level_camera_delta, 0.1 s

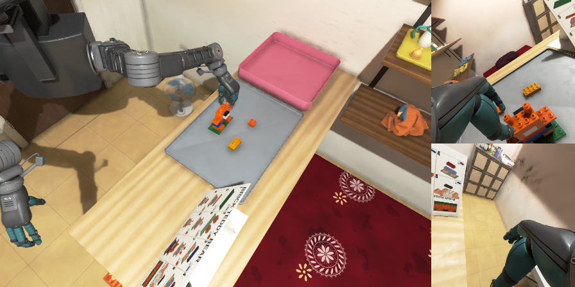R -470 770 220, 0 100 0, 21 0 -98, 96, tips 15 -12 123, 21 106 124, 4 106 125, -13 107 122. L 100 855 791, 1 100 -4, -83 3 56, 21, tips 14 -20 125, 15 -68 126, 7 -44 74, -10 -40 66. Base. Camera 1781, 5 83 55, 100 -5 0

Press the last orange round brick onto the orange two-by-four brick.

R500500500 L500490500500500500494t500494499i500500500m500500500r500500500
